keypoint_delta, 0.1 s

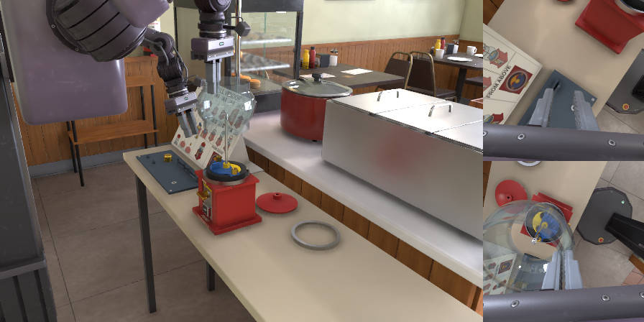R -65 229 991, 0 100 0, -52 0 -85, 4. L -156 433 1254, 30 94 -18, -50 0 -86, 27. Base. Camera 618, 1 39 92, 100 -1 0

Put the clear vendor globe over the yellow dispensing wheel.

R500552498499499497503500505 L500500499 B500500500
